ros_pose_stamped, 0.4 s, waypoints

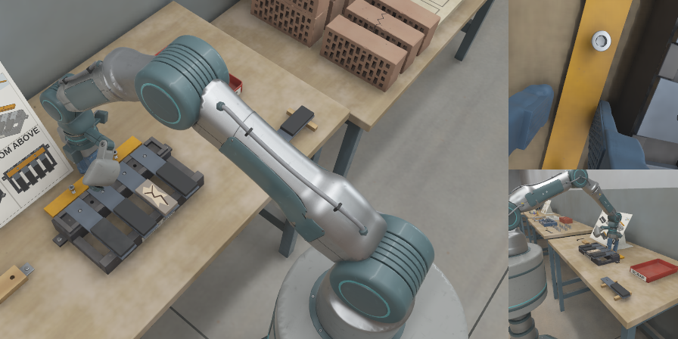R 669 -25 15, -13 1 -99, -98 13 13, 38. Base. Camera 64 423 1093, 24 -51 -83, -85 -52 6
pose: {position: {x: 0.6688, y: -0.0252, z: 0.0153}, orientation: {x: 0.658, y: -0.750, z: -0.047, w: 0.043}}
gripper: {position: 0.0376}
base: {forward: 0.0000, left: 0.0000, turn_left: 0.000}

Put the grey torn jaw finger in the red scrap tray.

pose: {position: {x: 0.6582, y: -0.0242, z: 0.0906}, orientation: {x: 0.615, y: -0.787, z: -0.042, w: 0.037}}
base: {forward: 0.0000, left: -0.0001, turn_left: -0.001}
